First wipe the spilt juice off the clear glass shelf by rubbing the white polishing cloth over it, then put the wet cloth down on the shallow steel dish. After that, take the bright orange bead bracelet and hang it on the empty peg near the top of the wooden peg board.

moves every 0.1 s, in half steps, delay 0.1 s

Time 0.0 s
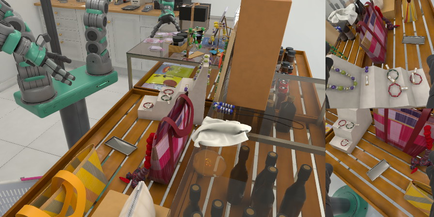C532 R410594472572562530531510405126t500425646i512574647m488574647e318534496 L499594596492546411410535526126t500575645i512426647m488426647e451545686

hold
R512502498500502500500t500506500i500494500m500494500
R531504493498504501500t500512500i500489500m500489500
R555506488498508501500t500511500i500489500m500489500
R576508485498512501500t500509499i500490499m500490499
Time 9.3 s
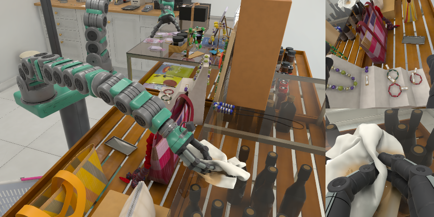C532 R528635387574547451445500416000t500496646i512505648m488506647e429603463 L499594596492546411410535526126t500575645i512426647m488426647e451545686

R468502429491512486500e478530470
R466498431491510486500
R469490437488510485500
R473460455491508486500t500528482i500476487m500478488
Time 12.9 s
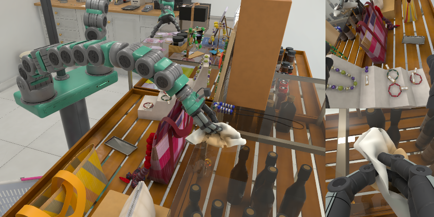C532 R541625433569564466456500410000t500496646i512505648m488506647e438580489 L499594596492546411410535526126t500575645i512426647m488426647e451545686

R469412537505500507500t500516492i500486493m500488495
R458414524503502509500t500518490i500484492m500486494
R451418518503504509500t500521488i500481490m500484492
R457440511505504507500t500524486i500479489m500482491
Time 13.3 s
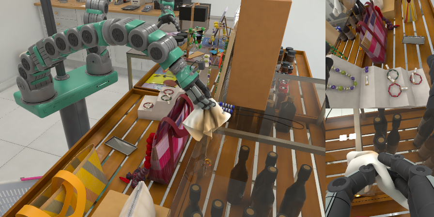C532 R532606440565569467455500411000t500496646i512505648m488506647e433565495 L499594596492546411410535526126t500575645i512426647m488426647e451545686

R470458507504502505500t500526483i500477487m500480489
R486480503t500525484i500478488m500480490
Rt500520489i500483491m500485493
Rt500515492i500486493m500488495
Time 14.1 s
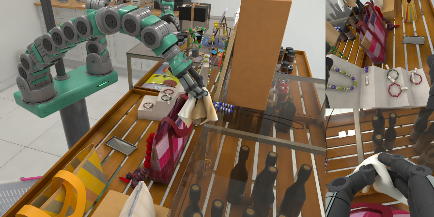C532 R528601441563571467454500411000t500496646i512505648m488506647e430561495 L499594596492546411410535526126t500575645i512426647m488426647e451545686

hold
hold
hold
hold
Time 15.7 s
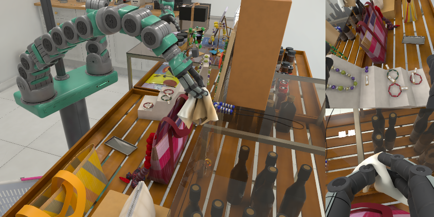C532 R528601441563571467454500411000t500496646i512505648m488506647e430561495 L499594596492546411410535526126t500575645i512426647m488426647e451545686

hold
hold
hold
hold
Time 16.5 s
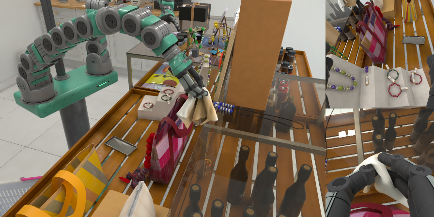C532 R528601441563570467454500411000t500496646i512505648m488506647e430561495 L499594596492546411410535526126t500575645i512426647m488426647e451545686

hold
hold
R496500478497502497500
R492500454495504493500
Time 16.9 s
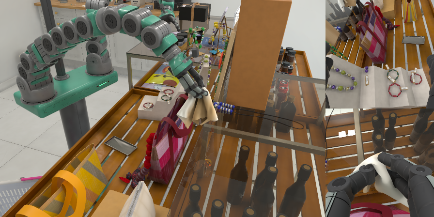C532 R528601439563570466453500412000t500496646i512505648m488506647e430561495 L499594596492546411410535526126t500575645i512426647m488426647e451545686

R486502426493506488500t500516492
R484504408489508483500
R481504396487510481500t500517491i500485493m500487494
R481500394487510481500t500520489i500482491m500485493
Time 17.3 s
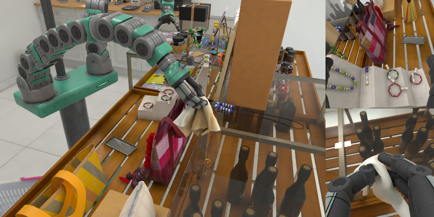C532 R525601420568560458448499414000t500496646i512505648m488506647e426564486 L499594596492546411410535526126t500575645i512426647m488426647e451545686

R482500394487508481500t500523487i500480490m500483492
R482500392486508480500t500525484i500478488m500481490
R480502392486510480500t500527482i500476486m500479488
R481506396488510479500t500530480i500474485m500477487
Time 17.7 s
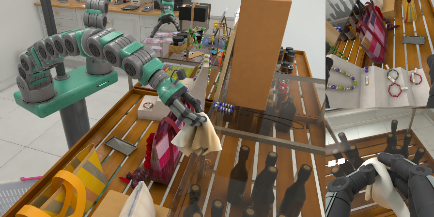C532 R521601397573546449443499418000t500496646i512505648m488506647e423573475 L499594596492546411410535526126t500575645i512426647m488426647e451545686

R483516402489508481500e489564440
R485532412491508486500
R492556443
R501576480499502498500 L500500500
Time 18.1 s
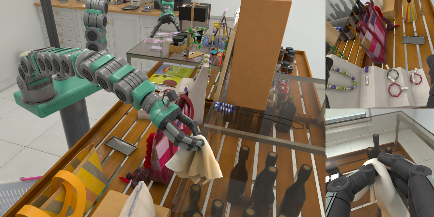C532 R518609378574536443439500421000t500496646i512505648m488506647e422588464 L499594596492546411410535526126t500575645i512426647m488426647e451545687

R506590506504500505500t500528482i500476487m500479488
R513586525505498507500t500522487i500481490m500483492
R515576529505496507500t500516491i500485493m500488494
R512572527505496507500t500516492i500486494m500489495
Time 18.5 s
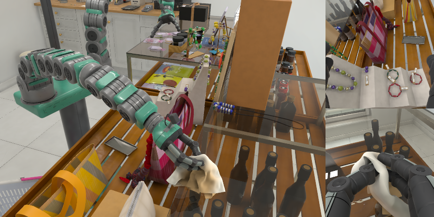C532 R520626382573541445440500420000t500496646i512505648m488506647e424592464 L499594596492546411410535526126t500575645i512426647m488426647e451545686

R510554528505496507500
R512540534507496508500
R518522549508494510500
R523506564506494511500
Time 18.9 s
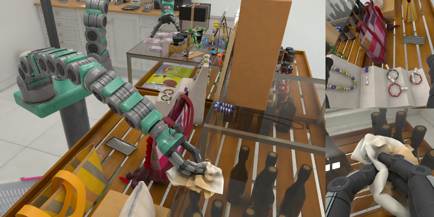C532 R523635390572547450443500418000t500496646i512505648m488506647e426592467 L499594596492546411410535526126t500575645i512426647m488426647e451545686

R526502571506492511500t500517491i500485493m500487494
R527500573505492509500t500520489i500483491m500485493
R525500574508492510500t500522487i500480490m500483492
R521502569508492510500i500481490
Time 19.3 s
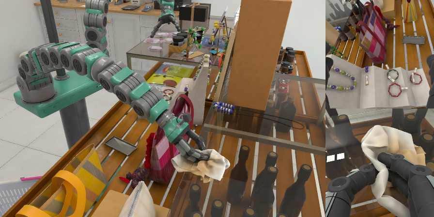C532 R528635406572554456447500415000t500496646i512505648m488506647e430586476 L499594596492546411410535526126t500575645i512426647m488426647e451545686

R495502538t500516492i500486493m500488495
R469502503501502502500
R462502465499506498500t500518490i500484492m500486494
R467502438499508496500t500521488i500481491m500484492
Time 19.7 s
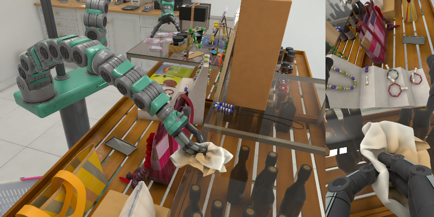C532 R524635406571555455447500415000t500496646i512505648m488506647e427581477 L499594596492546411410535526126t500575645i512426647m488426647e451545686

R469502426499508496500t500516492i500486493m500488495
R471502426496508495500t500518490i500484492m500486494
R472502423495510493500t500521488i500482491m500484492
R475502426496508495500t500524486i500479489m500482491
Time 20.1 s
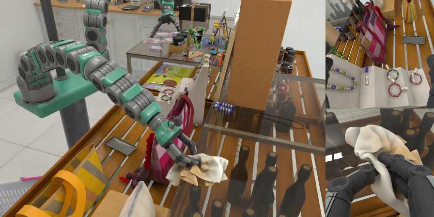C532 R518635392570552451442500418000t500496646i512505648m488506647e424587469 L499594596492546411410535526126t500575645i512426647m488426647e451545686

R480502427496508495500t500526483i500477487m500480489
R487502436495508493500t500529481i500475486m500478488
R506502483497502497500t500530480i500474485m500477487
R526500535501496504500
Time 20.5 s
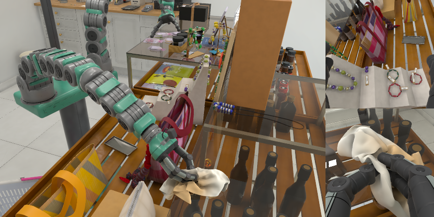C532 R516635382569549447439500421000t500496646i512505648m488506647e424594464 L499594596492546411410535526126t500575645i512426647m488426647e451545686

R534500564505492507500
R530500572505492509500
R529500573505492509500
R529500574507492508500
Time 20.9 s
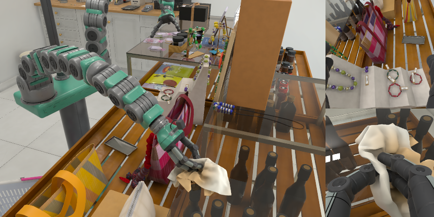C532 R522635396569554452444499417000t500496646i512505648m488506647e428588471 L499594596492546411410535526126t500575645i512426647m488426647e451545686

R529500574507492508500
R529502573505492509500
R528502571505492509500
R529500574505492509500
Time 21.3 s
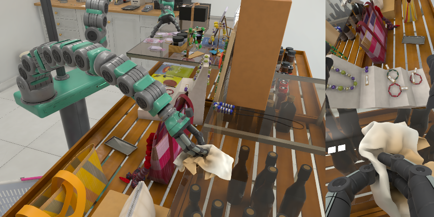C532 R529635414568561460449500414000t500496646i512505648m488506647e432583479 L499594596492546411410535526126t500575645i512426647m488426647e451545686

R529494573505492509500
R526482571505492509500
R519454563505494507500t500527482i500476486m500479488
R510426556504496505500t500522487i500481490m500483492
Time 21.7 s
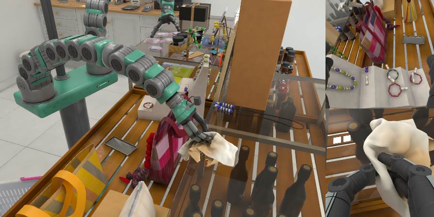C532 R534631427566566464453500412000t500496646i512505648m488506647e435578487 L499594596492546411410535526126t500575645i512426647m488426647e451545686

R501412551504498505500t500517491i500485493m500487494
R493410545504498505500
R483414540504498505500t500516492i500486493m500488495
R477414532502500506500t500518490i500484492m500486494
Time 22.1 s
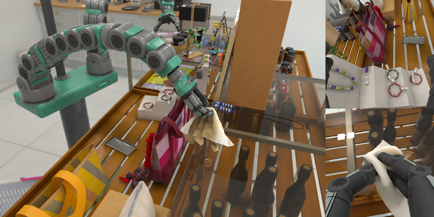C532 R531610438564569467454500411000t500496646i512505648m488506647e433567493 L499594596492546411410535526126t500575645i512426647m488426647e451545686

R478430523502502506500t500521488i500481490m500484492
R484450514t500524486i500479489m500482491
R491478505t500518490i500483492m500486494
R498494501t500515492i500486493m500488495
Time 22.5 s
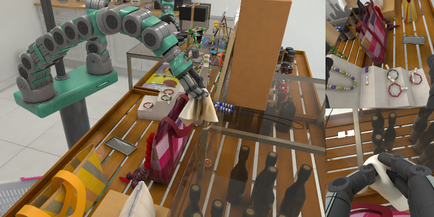C532 R528600441563570467454500411000t500496646i512505648m488506647e431560496 L499594596492546411410535526126t500575645i512426647m488426647e451545686

hold
R500502500
hold
hold
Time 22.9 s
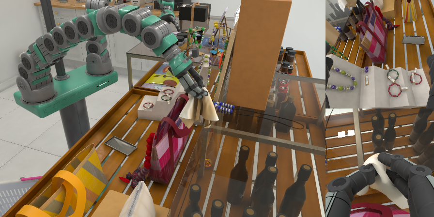C532 R528601441563570467454500411000t500496646i512505648m488506647e431560496 L499594596492546411410535526126t500575645i512426647m488426647e451545686

hold
hold
hold
hold
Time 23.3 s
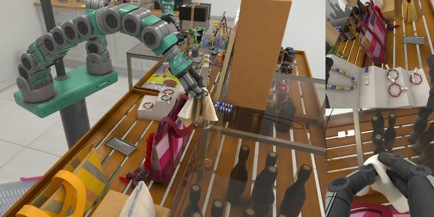C532 R528601441563570467454500411000t500496646i512505648m488506647e431560496 L499594596492546411410535526126t500575645i512426647m488426647e451545686

hold
hold
hold
hold
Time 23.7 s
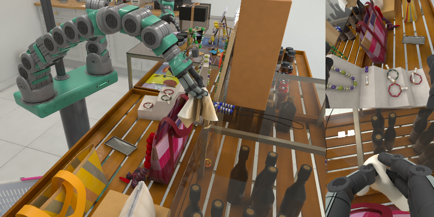C532 R528601441563570467454500411000t500496646i512505648m488506647e431560496 L499594596492546411410535526126t500575645i512426647m488426647e451545686

hold
hold
hold
hold
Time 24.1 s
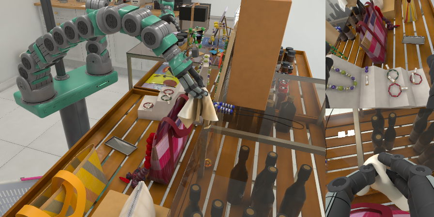C532 R528601441563570467454500411000t500496646i512505648m488506647e431560496 L499594596492546411410535526126t500575645i512426647m488426647e451545686

hold
hold
hold
hold
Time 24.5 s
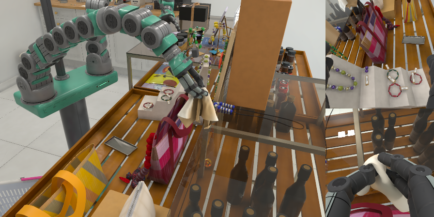C532 R528601441563570467454500411000t500496646i512505648m488506647e431560496 L499594596492546411410535526126t500575645i512426647m488426647e451545686

hold
hold
hold
hold
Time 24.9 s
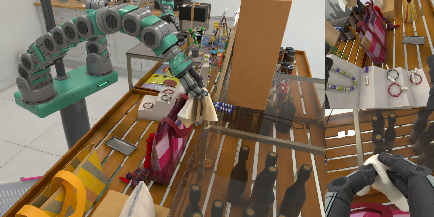C532 R528601441563570467454500411000t500496646i512505648m488506647e431560496 L499594596492546411410535526126t500575645i512426647m488426647e451545686

hold
hold
hold
hold
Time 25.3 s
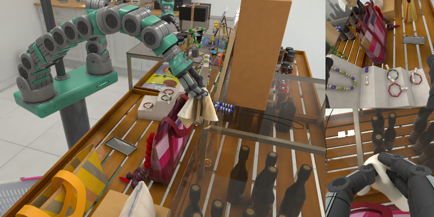C532 R528601441563570467454500411000t500496646i512505648m488506647e431560496 L499594596492546411410535526126t500575645i512426647m488426647e451545686

hold
hold
hold
hold
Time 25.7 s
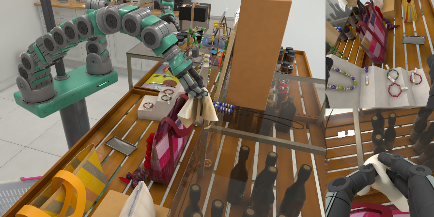C532 R528601441563570467454500411000t500496646i512505648m488506647e431560496 L499594596492546411410535526126t500575645i512426647m488426647e451545686

hold
hold
hold
hold
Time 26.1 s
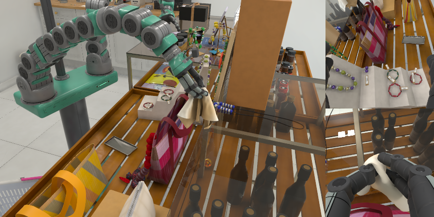C532 R528601441563570467454500411000t500496646i512505648m488506647e431560496 L499594596492546411410535526126t500575645i512426647m488426647e451545686

hold
hold
hold
hold
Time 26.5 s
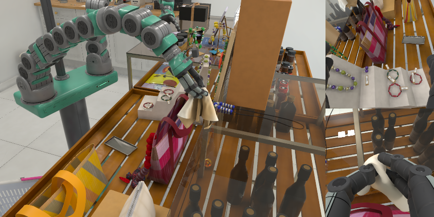C532 R528601441563570467454500411000t500496646i512505648m488506647e431560496 L499594596492546411410535526126t500575645i512426647m488426647e451545686

hold
R486500514501502502500
R468498529503504503500
R450496544503506503500t500517491i500485492m500487494
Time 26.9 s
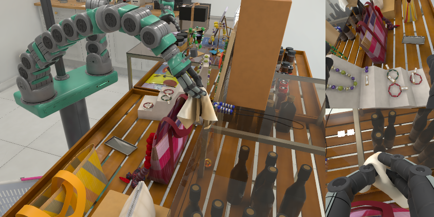C532 R525601444562571467452500412000t500496646i512505648m488506647e428556499 L499594596492546411410535526126t500575645i512426647m488426647e451545686

R437496555504508505500t500521488i500482490m500484492
R431498561505510507500t500524486i500479489m500482491
R424500566505510507500t500526483i500477487m500480489
R423496569505510507500t500528481i500475486m500478488
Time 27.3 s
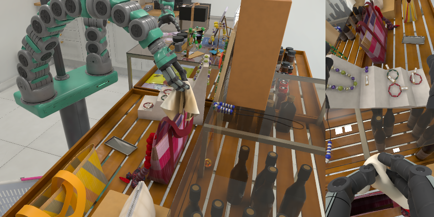C532 R510601457558574464446501416000t500496646i512505648m488506647e415541513 L499594596492546411410535526126t500575645i512426647m488426647e451545686

R423498569507510508500t500529480i500474485m500477487
R424504566507512508500e456464571
R424508566507512508500e457470575
R425520562507512508500
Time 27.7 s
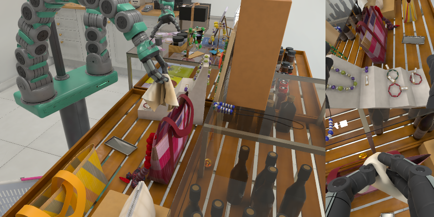C532 R493601471551577462439502421000t500496646i512505648m488505647e404533529 L499594596492546411410535526126t500575645i512426647m488426647e451545686

R426532561507512508500
R429540558507510508500
R433556554508510510500
R436564547507510508500
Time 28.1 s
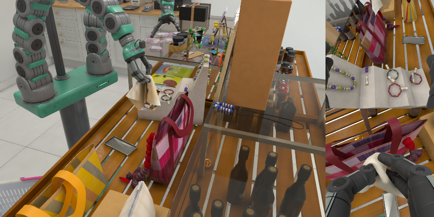C532 R477611484544581462433502426000t500496646i512505648m488505646e397531542 L499594596492546411410535526126t500575645i512426647m488426647e451545686

R442572540505510507500
R445582535505512509500
R452580530506510506500
R451582529506510506500
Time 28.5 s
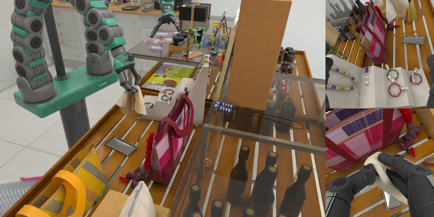C532 R465628491538584462427502431000t500496646i512505648m488505646e395535550 L499594596492546411410535526126t500575645i512426647m488426647e451545686

R451584529505510507500
R453584528505510507500
R448586527506510506500
R453584528506510504500
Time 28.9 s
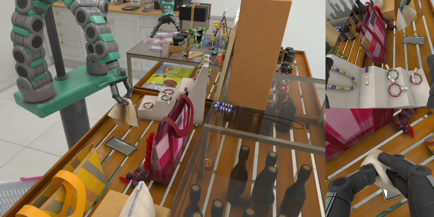C532 R454647497532587462422501437000t500496646i512505648m488505646e397543554 L499594596492546411410535526126t500575645i512426647m488426647e451545686

R452586526505510507500t500528481i500475485m500478488
R463586522505508507500i500475486
R472586517504508505500
R484572508503506503500t500523486i500479489m500482491
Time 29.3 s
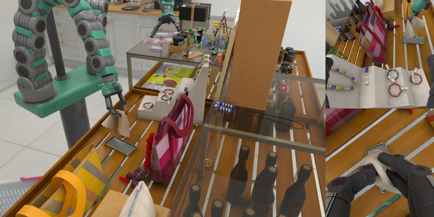C532 R445666502526589463418500443000t500496646i512506648m488505646e402552555 L499594596492546411410535526126t500575645i512426647m488426647e451545686

R495550504503504503500t500526484i500477488m500480490
R499524503i500477487
R500508500t500521488i500481490m500485493
Rt500515492i500486493m500489495
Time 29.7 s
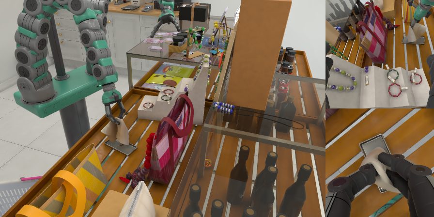C532 R444672503524590464417500444000t500496646i512506648m488505646e406556554 L499594596492546411410535526126t500575645i512426647m488426647e451545686

hold
R500500500
hold
hold
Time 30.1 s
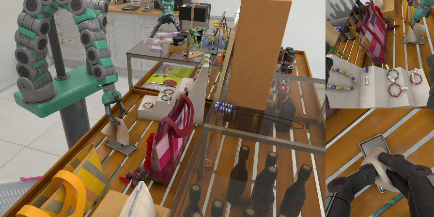C532 R444672503524590464417500444000t500496646i512506648m488505646e406556554 L499594596492546411410535526126t500575645i512426647m488426647e451545686

hold
hold
hold
hold
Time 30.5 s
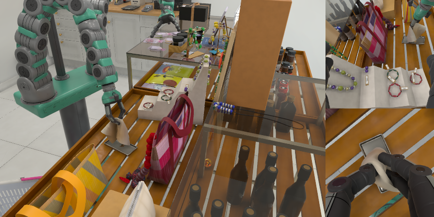C532 R444672503524590464417500444000t500496646i512506648m488505646e406556554 L499594596492546411410535526126t500575645i512426647m488426647e451545686

hold
hold
hold
hold
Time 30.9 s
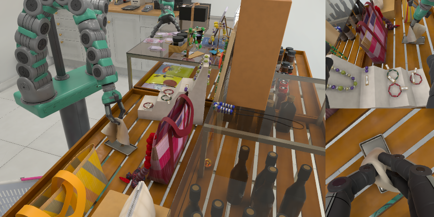C532 R444672503524590464417500444000t500496646i512506648m488505646e406556554 L499594596492546411410535526126t500575645i512426647m488426647e451545686

hold
hold
hold
hold
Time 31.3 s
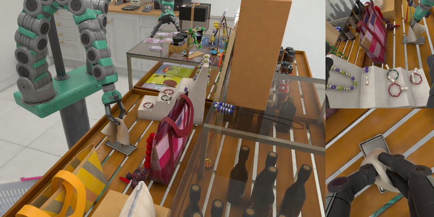C532 R444672503524590464417500444000t500496646i512506648m488505646e406556554 L499594596492546411410535526126t500575645i512426647m488426647e451545686

hold
hold
hold
hold
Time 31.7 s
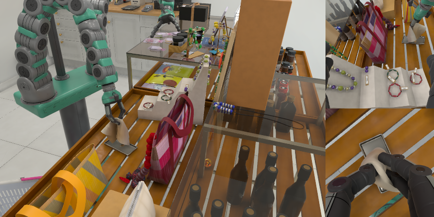C532 R444672503524590464417500444000t500496646i512506648m488505646e406556554 L499594596492546411410535526126t500575645i512426647m488426647e451545686

hold
hold
R503518497
R506536494
